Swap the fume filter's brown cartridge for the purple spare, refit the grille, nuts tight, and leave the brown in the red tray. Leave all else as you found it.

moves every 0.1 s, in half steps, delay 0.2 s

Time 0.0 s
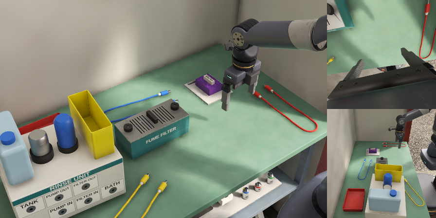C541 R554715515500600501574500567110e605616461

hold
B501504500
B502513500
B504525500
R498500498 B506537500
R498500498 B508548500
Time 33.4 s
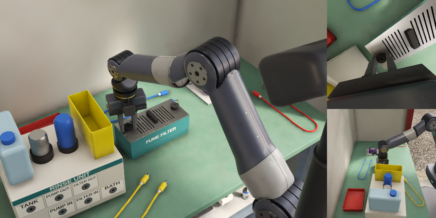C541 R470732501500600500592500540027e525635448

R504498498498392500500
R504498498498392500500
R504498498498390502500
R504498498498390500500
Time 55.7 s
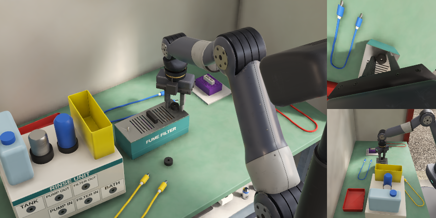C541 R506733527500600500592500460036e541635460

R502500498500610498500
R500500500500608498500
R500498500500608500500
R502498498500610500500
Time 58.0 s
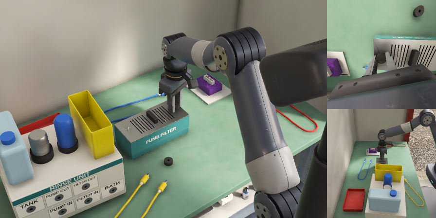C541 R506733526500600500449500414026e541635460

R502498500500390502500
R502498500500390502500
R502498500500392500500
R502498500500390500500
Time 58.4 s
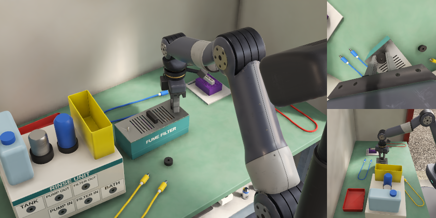C541 R506733526500600500528500404026e541635460

R502498500500392500500
R502498500500392502500
R502498500500390502500
R502498500500390500500
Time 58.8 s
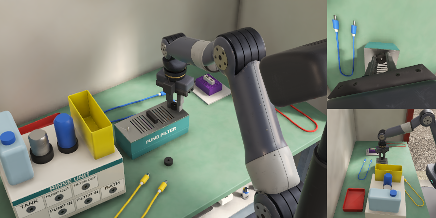C541 R506733526501600500589500454026e541635460

R502498500500390500500
R502498500500390500500
R502498500500392502500
R502498500500392502500
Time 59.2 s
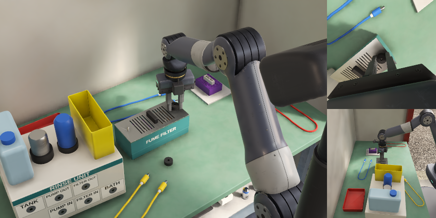C541 R506733526500600500594500535026e541635460

R502498500500390502500
R502498500500392502500
R502498500500392502500
R502498500500390500500
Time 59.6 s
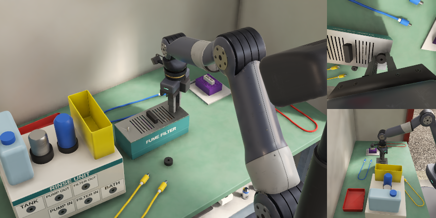C541 R506733526500600500538500593026e541634460

R502498500500390500500
R502498500500390500500
R502498500498392500500
R502498500498392500500
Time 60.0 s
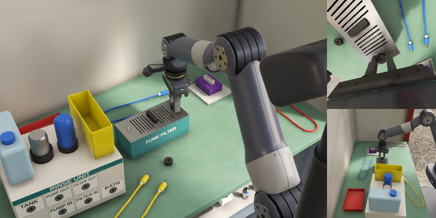C541 R506733526500600500458500591026e541634460

R502498500500390502500
R502498500500392502500
R502498500500390500500
R502498500500416500500
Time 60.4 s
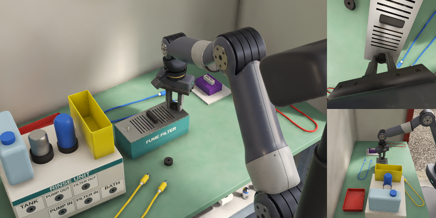C541 R506733526500600500405500531026e541634460

R502498500500460500500
R502498500500490500500
hold
hold
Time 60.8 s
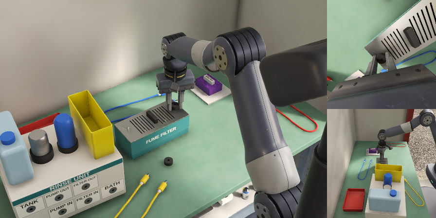C541 R506733526500600500404500473026e541635460

R502498500500500500510
hold
hold
hold
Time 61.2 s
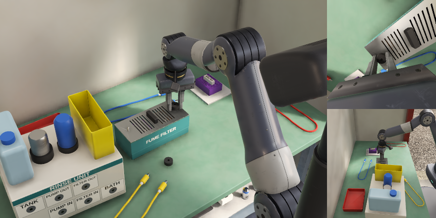C541 R506733527500600500404500472030e541635460

R500500498500526500500
R500500498500568500500
R502498498500598500500
R502498498502608500500
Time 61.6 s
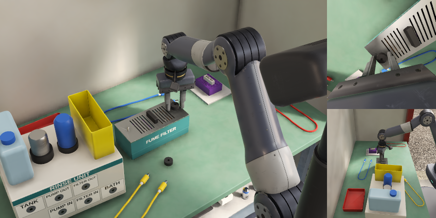C541 R506733527500600499402500480036e541635460

R502498500502608498500
R500498500500610500500
R500498500500608500500
R502498498500610500500
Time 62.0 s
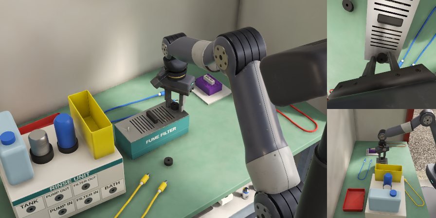C541 R507733527500600500416500554036e541634460

R502500498500608500500
R502500498500608500500
R500498500500610498500
R500498500500610498500
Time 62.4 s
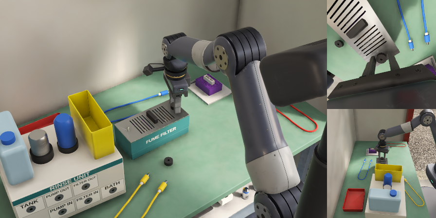C541 R506733527500600500482500598036e541634460

R500498498500610500500
R502498498500608500500
R502498498500608500500
R502500498500610500500
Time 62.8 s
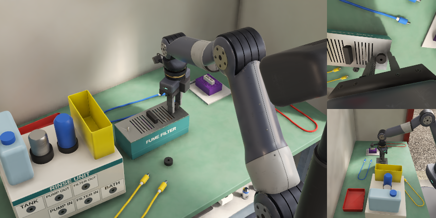C541 R506733527500600500561500580036e541635460

R502500498500610500500
R502498500500608500500
R500498500500608498500
R500498500500608498500
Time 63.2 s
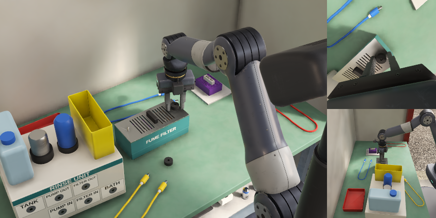C541 R506733526500600500600500510036e541634460

R500500498502610500500
R502500498502610500500
R502498498500608500500
R502498500500608500500
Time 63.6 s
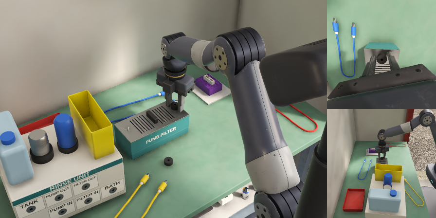C541 R506733527500600500575500434036e541635460

R502498498500610500500
R500498498500610500500
R500498498500608500500
R502498500500608498500
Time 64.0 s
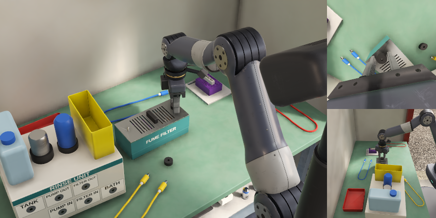C541 R506733527500600500503500400036e541635460

R502498500500586498500
R500500498500540500500
R500500498500510500500
hold
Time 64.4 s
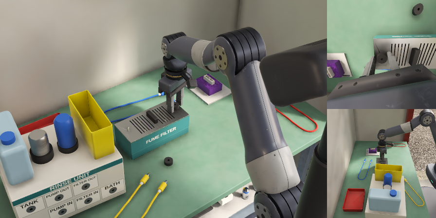C541 R506733527500600499433500425036e541635460

hold
R502498498500500500464
hold
hold
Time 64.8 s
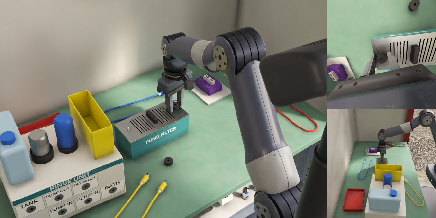C541 R506733527500600499430500428036e541635460

hold
R502498500502474500500
R502498500502432502500
R502498500500402502500
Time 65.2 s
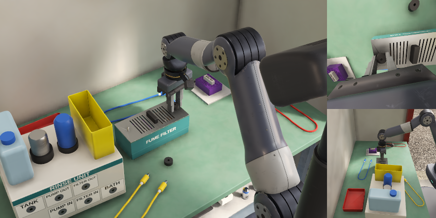C541 R506733526500600499432500427027e541635460

R502498500500390500500
R502498500500390502500
R502498500500392502500
R502498500500392500500
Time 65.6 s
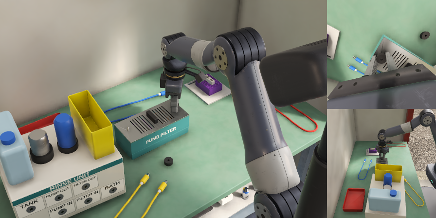C541 R506733526500600500498500400027e541635460

R502498500500392500500
R502498500500390500500
R502498500500390500500
R502498500498392502500
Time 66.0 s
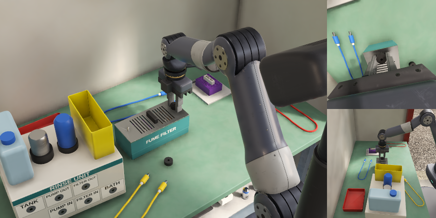C541 R506733526500600500571500430027e541634460

R502498500498392502500
R502498500500390500500
R502498500500390500500
R502498500500390502500
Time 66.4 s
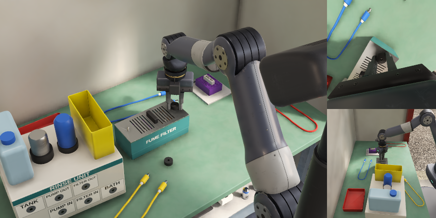C541 R506733526500600500600500504027e541634460

R502498500500390502500
R502498500500392502500
R502498500500390502500
R502498500500390502500
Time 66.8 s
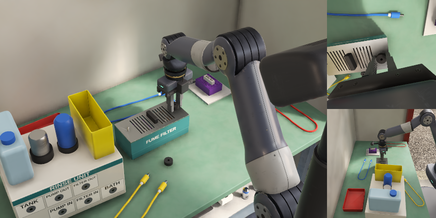C541 R506733526500600500565500576027e541634460

R502498500498392502500
R502498500498392502500
R502498500500390500500
R502498500500390500500
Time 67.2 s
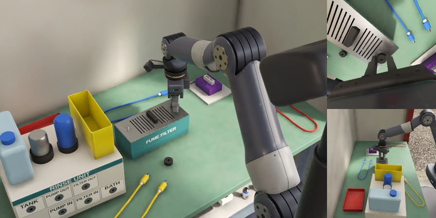C541 R506733526500600500488500599027e541634460

R502498500500390500500
R502498500500390500500
R502498500500392500500
R502498500500392500500
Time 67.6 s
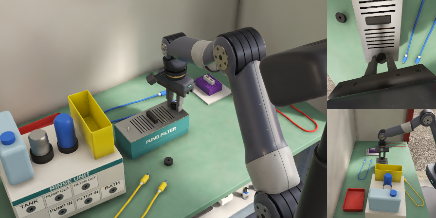C541 R506733526500600500419500558027e541634460

R502498500498390500500
R502498500498416500500
R502498500500458500500
hold
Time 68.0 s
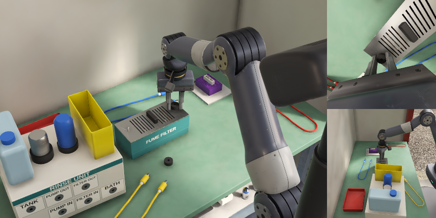C541 R506733526500600500401500483027e541634460

hold
R502498500500500500510
R502498500500500500509
hold
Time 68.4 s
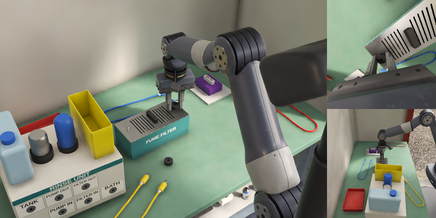C541 R506732526500600500404500473027e541634460

hold
R502500498500508500500
R502500498500546500500
R500500498500588500500
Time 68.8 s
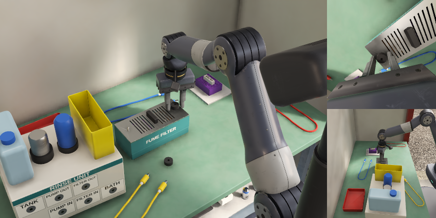C541 R506732527500600500404500473036e541635460

R500498498500606500500
R500498498500608500500
R502498500500610500500
R502498500500608498500
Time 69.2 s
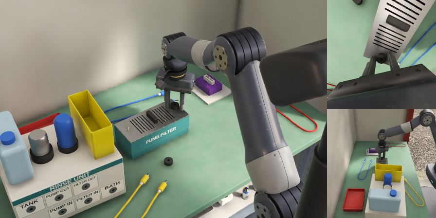C541 R506733527500600500407500536036e541635460

R502498500500610498500
R500500498502610500500
R502500498502608500500
R502498498500608500500
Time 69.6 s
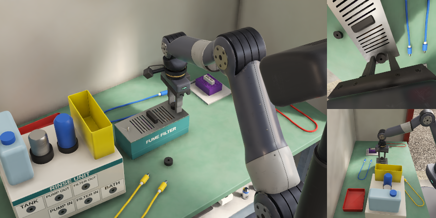C541 R506733527500600500463500593036e541635460

R500498500500610500500
R500498500500608500500
R502498498500608500500
R502498498500608500500
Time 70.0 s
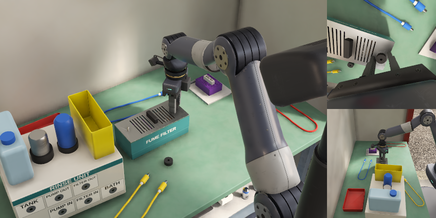C541 R506733527500600500543500590036e541634460

R500498500500608500500
R500498500500608500500
R502500498500608500500
R502500498500610500500
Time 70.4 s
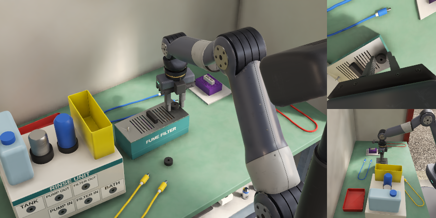C541 R506732527500600500595500531036e541634460

R502498498500610500500
R500498498500610500500
R500498500500610500500
R502498500500610500500
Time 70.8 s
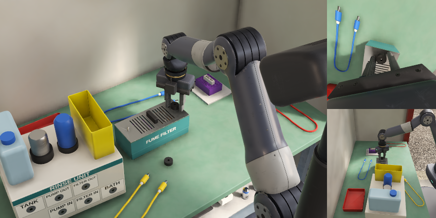C541 R506733527500600500587500451036e541634460

R502498498500610498500
R502498498500610498500
R500500498500608500500
R502500498500608500500
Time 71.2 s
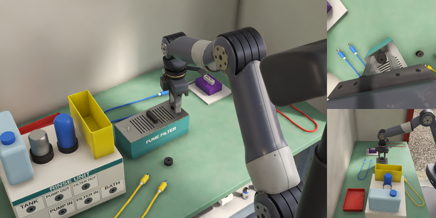C541 R506732527501600500522500403036e541634460

R502498498500608500500
R502498500500602500500
R500498500500562500500
R500500498500524500500
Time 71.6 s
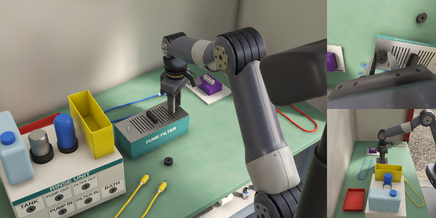C541 R506732527500600499445500417036e541635460

hold
hold
R502498500502498500464
hold
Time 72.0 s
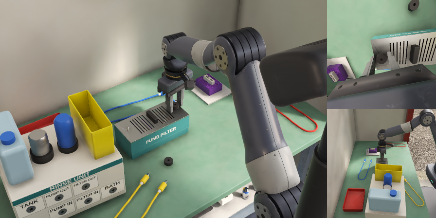C541 R506733526500600499430499429036e541635460

R502498498500500500500
R502498500
R502498500500492500500
R502498500500454500500
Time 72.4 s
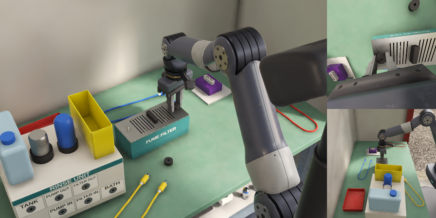C541 R506733526500600500430500428026e541634460

R502498500500414500500
R502498500500394500500
R502498500500390500500
R502498500500392500500
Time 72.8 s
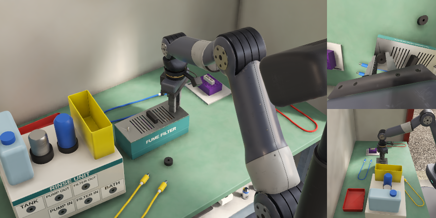C541 R506733526500600500467500406026e541634460

R502498500500390500500
R502498500500390500500
R502498500500392500500
R502498500498390500500
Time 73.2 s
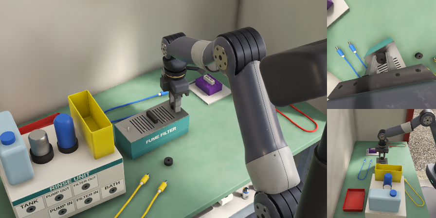C541 R506733527500600500547500412026e541634460

R502498500498390500500
R502498500500390502500
R502498500500390502500
R502498500500390500500
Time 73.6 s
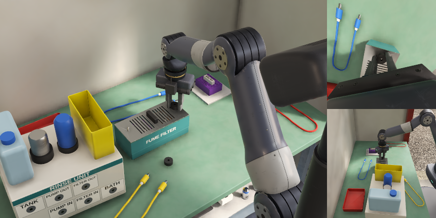C541 R506733527500600500596500474026e541635460

R502498500500392500500
R502498500500390502500
R502498500500390502500
R502498500500392500500
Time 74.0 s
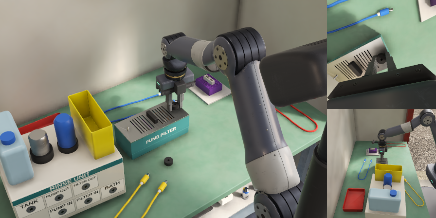C541 R506733527500600500584499554026e541634460

R502498500498390500500
R502498500498392500500
R502498500500390500500
R502498500500390502500
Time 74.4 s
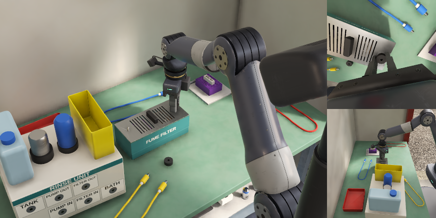C541 R506733526500600500519500598026e541634460

R502498500498392500500
R502498500500392500500
R502498500500390500500
R502498500500390500500
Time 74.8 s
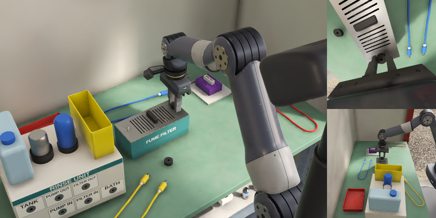C541 R506732526500600500440500580026e541634460

R502498500500390502500
R502498500500392502500
R502498500500400500500
R502498500500436500500
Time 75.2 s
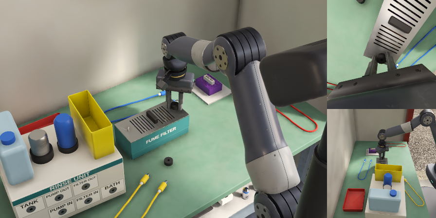C541 R506732526500600500401500511026e541634460

R502498500500476502500
hold
hold
R502498500500502500510
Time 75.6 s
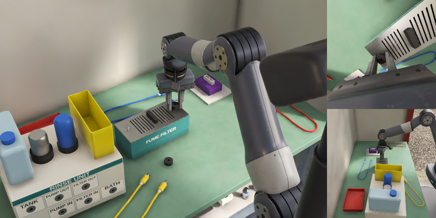C541 R506732526500600500404500472026e541634460

hold
hold
hold
R500498498500508502500
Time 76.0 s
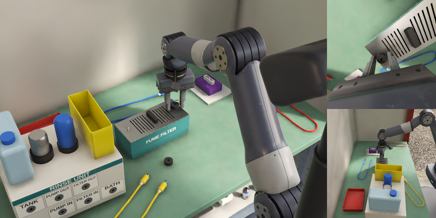C541 R506732527501600500404500473036e541634460

R500498498500546500500
R502498498500586500500
R502500498500606500500
R502500500500608500500
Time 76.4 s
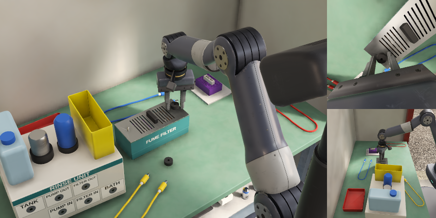C541 R506732527500600500400500496036e541634460

R500498500500608498500
R500498500500610498500
R502498498500610500500
R502498498500610500500
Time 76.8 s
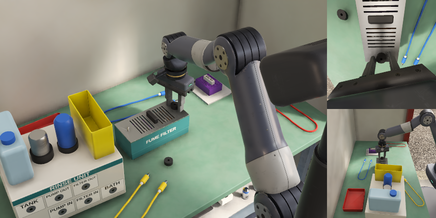C541 R506732527500600500429500570036e541634460

R502498498500608500500
R500500498500608498500
R502500500500608498500
R500498500500610500500
